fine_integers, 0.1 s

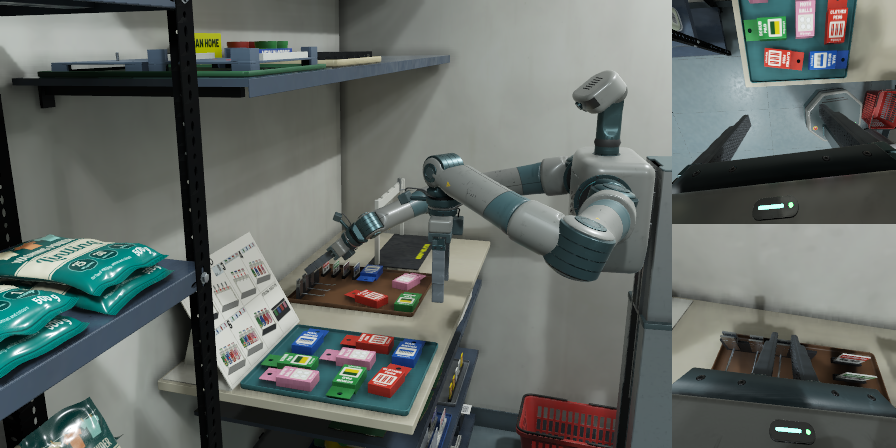R 914 -127 75, 77 -7 -63, -9 -100 0, 24. L 443 460 267, 0 0 -100, 0 -100 0, 128. Base. Camera 333 1854 788, 23 -94 -26, -97 -24 -2
91392,-12741,7512,27946,-1297,13327,2363,44332,46032,26712,31403,29,-34,12800,0,0,0

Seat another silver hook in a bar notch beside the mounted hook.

91299,-13110,10945,27942,-1313,13298,1955,44342,46012,26719,31406,28,-35,12800,-1,7,-2
